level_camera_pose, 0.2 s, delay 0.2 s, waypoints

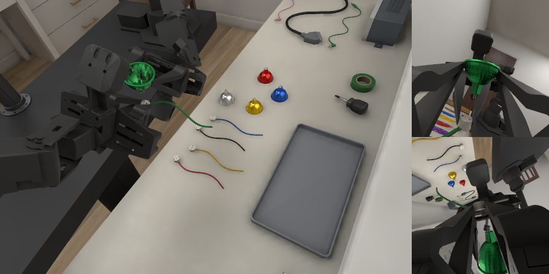R -148 332 330, 28 48 83, -87 -24 43, 16. L -136 279 337, -24 -53 -81, -88 -24 42, 49. Camera 1366, -10 79 60, 99 12 0
R463583333528548583413476543016 L466570334476447419412476542049

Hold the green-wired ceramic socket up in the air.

R463583333527549583412477542006 L466575334481444420412474539039
